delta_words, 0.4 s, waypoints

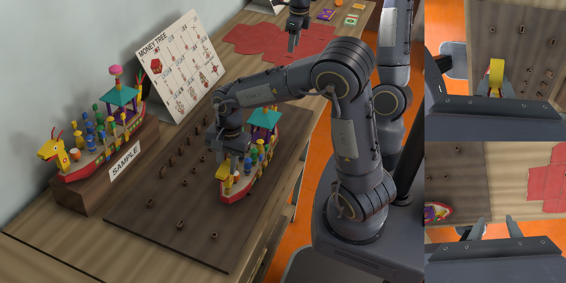R 293 721 1380, -1 100 1, 44 0 90, 48. L 41 792 822, 0 100 -1, -90 0 44, 25. Base. Camera 1746, 0 65 76, 100 0 0

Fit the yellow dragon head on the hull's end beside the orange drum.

R right 0 L down 8 tipaway 1 tipright 1 close 2 B500500500
